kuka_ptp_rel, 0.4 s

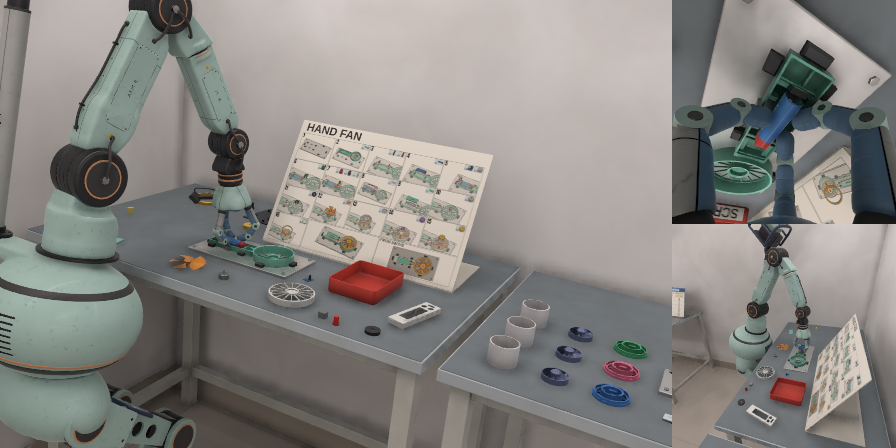R joints 16 11 133 0 21 -14, 320 -111 22, 6 -7 -100, 100 -1 6, 19, tips 0 -20 132, 13 9 132, -13 9 132. Torso joints 168. Base. Camera -1092 -1137 646, 84 44 -30, 49 -87 9

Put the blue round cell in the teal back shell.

GRIP(17.3)
SET_thumb({thumb_x 0.0, thumb_y -1.0, thumb_z 0.1})
SET_index({index_x 0.3, index_y 1.5, index_z 1.2})
SET_middle({middle_x -1.1, middle_y 1.5, middle_z 1.6})
